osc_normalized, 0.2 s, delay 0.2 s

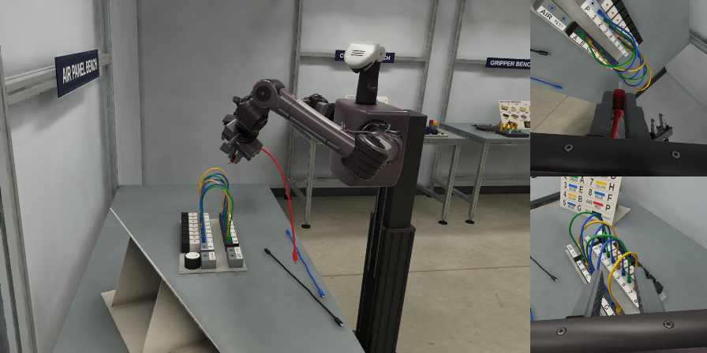R 497 -303 348, 44 76 -48, 87 -50 0, 33. L 525 195 398, 12 -69 -71, 67 -48 57, 12. Base. Camera 671 1473 742, -18 -94 -30, -98 17 5

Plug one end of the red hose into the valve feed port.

[0.005, -0.014, -0.006, 0.000, 0.000, 0.000, 0.40, 0.006, -0.014, 0.000, 0.004, 0.001, 0.000, 1.00, 0.002, -0.006, -0.003]
